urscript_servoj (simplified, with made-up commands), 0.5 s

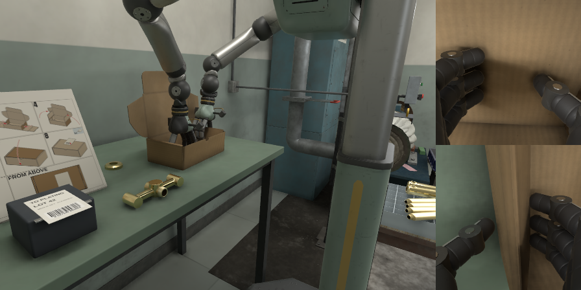R joints 73 28 -113 84 -47 -4 53, 502 -114 37, -1 21 -98, -2 98 21, 33, tips 0 -23 145, 23 28 147, 0 28 147, -23 28 147. L joints 73 11 -118 78 -56 -10 68, 480 56 20, 0 0 -100, -1 100 0, 49, tips 0 34 145, 23 -31 146, 0 -32 146, -23 -33 146. Torso joints 889. Base. Camera -155 791 336, 52 -81 -28, -84 -55 2
right: servoj([1.2707, 0.4933, -1.9782, 1.4580, -0.8258, -0.0743, 0.9194])
right: rq_move(188)
right: set_thumb([0.000, -0.023, 0.145])
right: set_index([0.023, 0.028, 0.147])
right: set_middle([0.000, 0.028, 0.147])
right: set_ring([-0.023, 0.028, 0.147])
left: servoj([1.2781, 0.1967, -2.0571, 1.3560, -0.9819, -0.1713, 1.1934])
left: rq_move(157)
left: set_thumb([0.000, 0.034, 0.145])
left: set_index([0.023, -0.031, 0.146])
left: set_middle([0.000, -0.032, 0.146])
left: set_ring([-0.023, -0.033, 0.146])
set_torso([0.889])
set_base([0.000, 0.000, 0.0000])

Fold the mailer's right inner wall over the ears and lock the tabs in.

right: servoj([1.2679, 0.5023, -1.9803, 1.4468, -0.8215, -0.0669, 0.9037])
right: rq_move(225)
right: set_thumb([0.000, -0.016, 0.145])
right: set_index([0.023, 0.027, 0.146])
right: set_middle([0.000, 0.026, 0.146])
left: servoj([1.2671, 0.1911, -2.0630, 1.3383, -0.9769, -0.1651, 1.1855])
left: rq_move(156)
left: set_index([0.023, -0.033, 0.147])
left: set_middle([0.000, -0.032, 0.147])
left: set_ring([-0.023, -0.032, 0.146])
set_base([0.000, 0.000, -0.0001])
